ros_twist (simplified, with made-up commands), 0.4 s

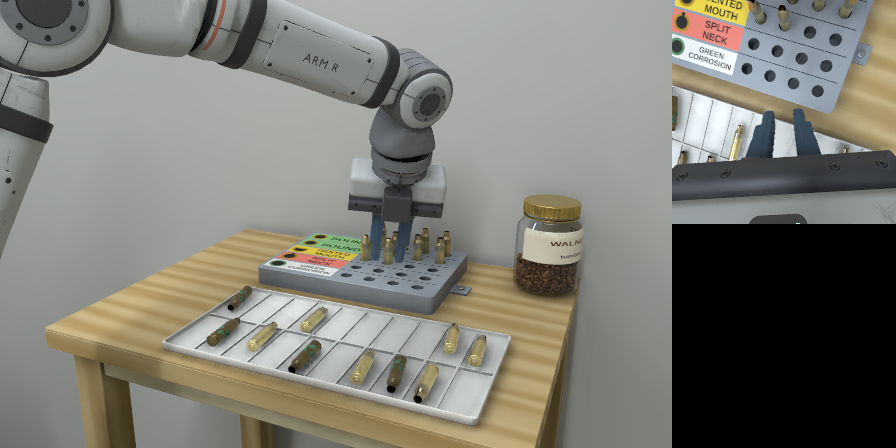R 609 149 89, 10 34 -94, 87 -49 -8, 20. Camera 208 -501 355, 43 86 -29, 89 -45 0

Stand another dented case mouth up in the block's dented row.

twist: {linear: {x: -0.091, y: -0.116, z: -0.009}, angular: {x: -0.62, y: 0.38, z: -0.15}}
gripper: {position: 0.020}
